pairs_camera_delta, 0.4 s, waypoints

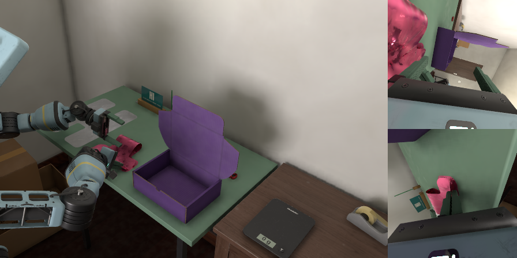R -300 147 1507, 39 20 90, -39 92 -3, 2. L -300 19 1515, 85 46 -28, 21 -76 -62, 110. Base. Camera 1000, 5 -83 -56

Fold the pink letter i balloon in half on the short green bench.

R: position x=+0 y=+0 z=+0 rotation rx=-0.1 ry=+0.0 rz=+0.0 grip=+1 | L: position x=+16 y=+27 z=+39 rotation rx=+0.4 ry=+0.8 rz=+0.1
